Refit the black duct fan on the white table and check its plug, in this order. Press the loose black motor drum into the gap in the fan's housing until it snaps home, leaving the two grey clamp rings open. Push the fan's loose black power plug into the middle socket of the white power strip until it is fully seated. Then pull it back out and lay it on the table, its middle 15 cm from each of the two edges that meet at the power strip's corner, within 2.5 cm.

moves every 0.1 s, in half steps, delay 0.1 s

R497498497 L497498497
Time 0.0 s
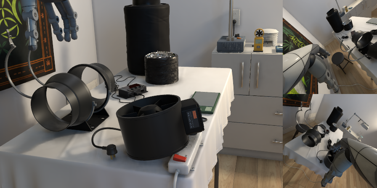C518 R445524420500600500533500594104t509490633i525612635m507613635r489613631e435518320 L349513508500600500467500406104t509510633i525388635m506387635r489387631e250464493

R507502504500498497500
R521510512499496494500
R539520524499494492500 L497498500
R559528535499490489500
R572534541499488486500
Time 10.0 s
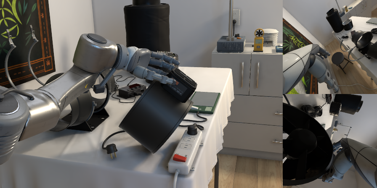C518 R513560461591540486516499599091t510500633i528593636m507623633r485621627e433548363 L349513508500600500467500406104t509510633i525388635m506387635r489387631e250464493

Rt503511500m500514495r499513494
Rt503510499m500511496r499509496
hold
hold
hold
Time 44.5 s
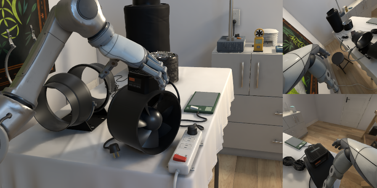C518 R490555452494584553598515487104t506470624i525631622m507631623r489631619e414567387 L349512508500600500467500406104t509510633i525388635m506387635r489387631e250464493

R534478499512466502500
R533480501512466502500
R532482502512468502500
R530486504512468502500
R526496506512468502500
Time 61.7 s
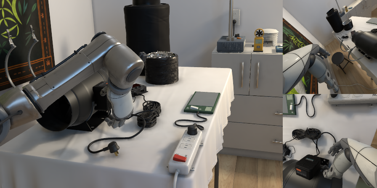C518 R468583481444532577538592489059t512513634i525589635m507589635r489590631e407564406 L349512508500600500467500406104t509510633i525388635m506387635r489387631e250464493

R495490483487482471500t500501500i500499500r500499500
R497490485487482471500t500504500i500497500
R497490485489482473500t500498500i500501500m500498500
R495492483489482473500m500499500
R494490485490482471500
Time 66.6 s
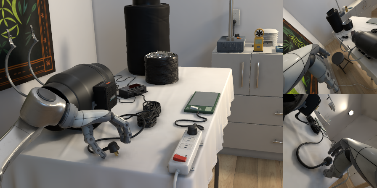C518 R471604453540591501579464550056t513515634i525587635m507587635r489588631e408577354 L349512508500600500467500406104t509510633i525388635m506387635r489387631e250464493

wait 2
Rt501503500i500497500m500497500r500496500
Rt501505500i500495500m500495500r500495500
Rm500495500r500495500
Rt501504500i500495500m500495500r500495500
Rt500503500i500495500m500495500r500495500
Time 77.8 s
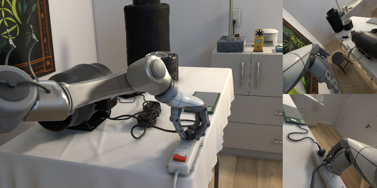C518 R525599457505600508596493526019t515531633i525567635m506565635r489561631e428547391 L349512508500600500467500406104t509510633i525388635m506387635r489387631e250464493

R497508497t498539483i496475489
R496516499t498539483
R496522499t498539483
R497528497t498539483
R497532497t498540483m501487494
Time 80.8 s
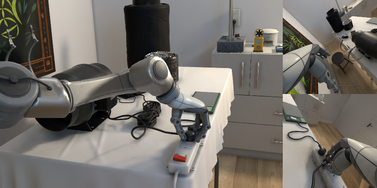C518 R525600457503600507596495526018t515531633i527567636m506565635r489561631e428546393 L349512508500600500467500406104t509510633i525388635m506387635r489387631e250464493

R496486499t505539483i495475489
R496484499t505539482
R496482499t505539482
R496480499t505539482
Rt505539482
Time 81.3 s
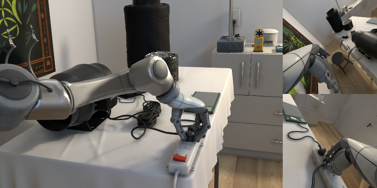C518 R525600457503600507596495526018t515531633i527567636m506565635r489561631e428547392 L349513508500600500467500406104t509510633i525388635m506387635r489387631e250464493

R496478499t505539482
R496476499t505539482
R496474499t505539482
R496474499t505539482
R496476499t505539482
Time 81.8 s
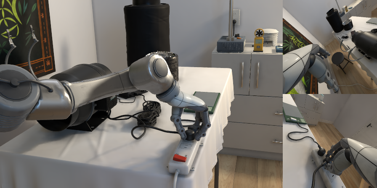C518 R526597457504600507596495526018t515531633i527567636m506564635r489561631e429546391 L349512508500600500467500406104t509510633i525388635m506387635r489387631e250464493

R494484498t505539482
R495490496t505539483
R497484497t505539483
R497476497t505539483
R494478498t505539483
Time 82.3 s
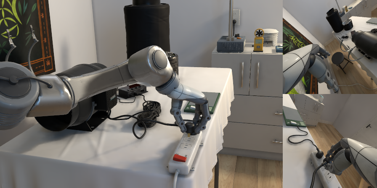C518 R525593457503600508596495526018t515531633i527567636m506564635r489561631e429545391 L349513508500600500467500406104t509510633i525388635m506387635r489387631e250464493

Rt505539483
Rt505539483
Rt505539483
Rt505538483i494476489
R485496506t504534486i495479491m500489495
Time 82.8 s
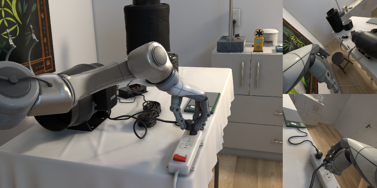C518 R525592457503600508596495526018t515531633i526568636m506564635r489561631e430545390 L349513508500600500467500406104t509510633i525388635m506387635r489387631e250464493

R470496514500498497500t504530488i497480492m500490495
R450498526498496496500t503527490i499481493m500491496
R436498538498494496500t503526491
R429504543498494496500t502524492i496482493m500492496
R428512544497494497500t502524492
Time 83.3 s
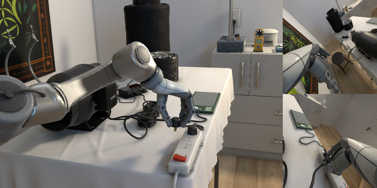C518 R512592465507600507595492530019t515531633i525568636m506564635r489561631e425553388 L349512508500600500467500406104t509510633i525388635m506387635r489387631e250464493

R428518544497492497500t502524493i497483494
R429520543498492496500t502524492i498484494m500493497
R427522541498494496500t502524492
R429522543498494496500t502523492
R445518533497496495500t502523493
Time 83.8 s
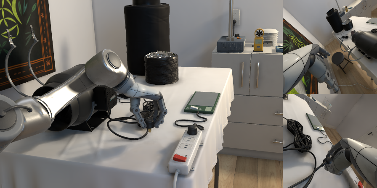C518 R494598477510599505593489536019t515530634i526567636m506564635r489561631e418562390 L349512508500600500467500406104t509510633i525388635m506387635r489387631e250464493

R466514516496502492500t502523493e485510509
R486508499497506487500t502523493i497485495
R504504485497510485500t502523493
R514504480495512483500t502523493
R514504480495514483500t502523492
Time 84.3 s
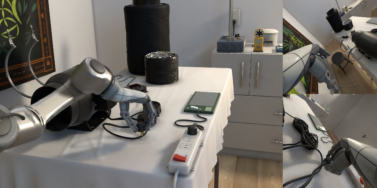C518 R492601476522598500593479531019t515530634i525568636m506564635r489561631e415564390 L349512508500600500467500406104t509510633i525388635m506387635r489387631e250464493

R514502480497514482500t502523492
R515502479497512482500t502522493
R515504479497510485500t502522493
R514506480497510487500t501522493
R511508483498508490500t501522493
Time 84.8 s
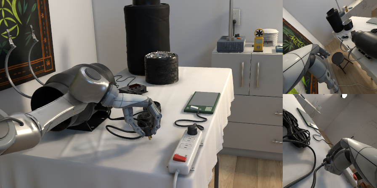C518 R497603471535594494592467522019t515531634i525568636m506564635r489561631e414566390 L349512508500600500467500406104t509510633i525388635m506387635r489387631e250464493

R511508486t501522493
R508506491t501522493
Rt501522493
Rt501522493
Rt501522493
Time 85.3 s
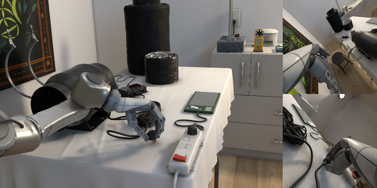C518 R499604469536593493592466521019t515531634i525568636m506564635r489561631e414566389 L349512508500600500467500406104t509510633i525388635m506387635r489387631e250464493

Rt501520494i498486495m500494497
Rt500509498i499494498m500497499
Rt500499500i500501500m500501500
Rr500501500
hold
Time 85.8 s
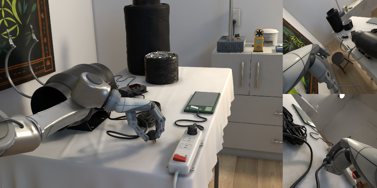C518 R499604469536593493592466521023t515529634i525570636m506566636r489561631e414566389 L349512508500600500467500406104t509510633i525388635m506387635r489387631e250464493

Rt500500499i500501500m500501500r500502500
Rt500499500i500501500m500502500r500503500
R497496497t499495500i499506500m500507500r500507500
Rt499492501i499509500m500511500r500513500
Rt498490500i500510499m501513500r500512500
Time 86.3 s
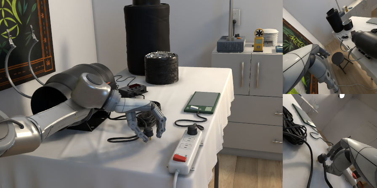C518 R499604469536593493592466521033t514525634i525576636m506572635r489569631e414566389 L349513508500600500467500406104t509510633i525388635m506387635r489387631e250464493

Rt498490500i500510499m501513500r500515500
Rt498490500i500510500m501512500r500513500
Rt498489500i500510500m500511500r500514500
Rt499491500i500509500m500509500r500512500
Rt499495500
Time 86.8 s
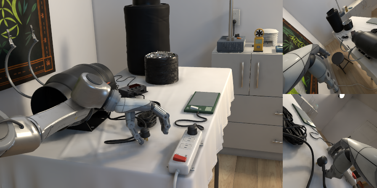C518 R499604469537593493592466521066t512509634i525591635m506591635r489591632e414566389 L349512508500600500467500406104t509510633i525388635m506387635r489387631e250464493

hold
hold
hold
Rt500501500
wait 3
R497496500
hold
hold
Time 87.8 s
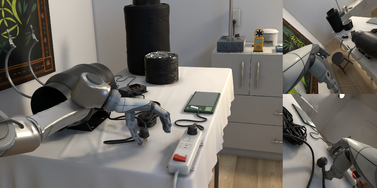C518 R499604469536593493592466521069t512508634i525594635m507594635r489595632e414566389 L349512508500600500467500406104t509510633i525388635m506387635r489387631e250464493

R493486499
R487470500
R483454499
R481444498
R486434491
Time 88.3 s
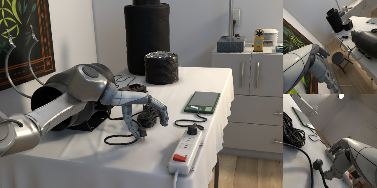C518 R496596469537593493591465521069t512508634i525594635m507594635r489595632e415566388 L349512508500600500467500406104t509510633i525388635m506387635r489387631e250464493

R494426482
R499422473e523482485
R501420470
R503430474
R502448481
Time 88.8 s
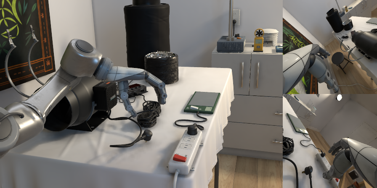C518 R496577463537593494591465521069t512508634i525594635m507594635r489595632e419563383 L349512508500600500467500406104t509510633i525388635m506387635r489387631e250464493

R502468488
hold
R497496497
hold
hold
hold
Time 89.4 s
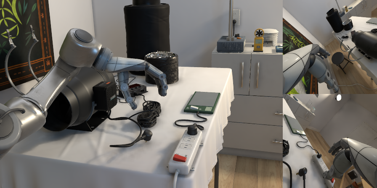C518 R496573462537593493592465521069t512508634i525594635m507594635r489595632e420562382 L349513508500600500467500406104t509510633i525388635m506387635r489387631e250464493

R499504502503500505500t500502500i500497500m500498500r500498500
R500514503507500514500t501504500i500495500m500495500r500495500
R502524504511500522500i500495500
R503530505514500527500t501504500i500495500m500495500r500495500
R506532505514500530500t501504500i500495500m500495500r500495500
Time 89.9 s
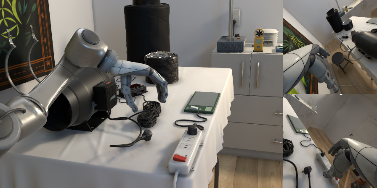C518 R497579463522598500596478519060t512512634i525588635m507589635r489590632e420562384 L349512508500600500467500406104t509510633i525388635m506387635r489387631e250464493

R506532505514500530500t501504500i500497500
R505532507514500530500t500503500i500498500m500499500
R503532505514500530500t501510499i500494499m500497499
R505532504516500528500t500499500i500499500m500499500
R503532505516500528500t500499500i500501500m500501500
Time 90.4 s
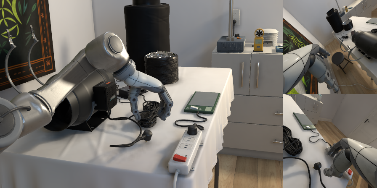C518 R498589466494599513598504518046t514520634i525582635m506584635r489586632e420560388 L349512508500600500467500406104t509510633i525388635m506387635r489387631e250464493

R501530506512500523500m500501500
R499530504509500515500t500499500m500501500
R495528503
R493526505502500501500
R492526504
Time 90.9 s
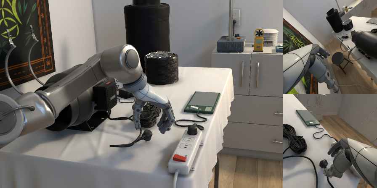C518 R497598468481596520597515519052t513517634i525585635m506585635r489586632e419560391 L349512508500600500467500406104t509510633i525388635m506387635r489387631e250464493

R492524504
R492524504
R492522504
R493512502
hold
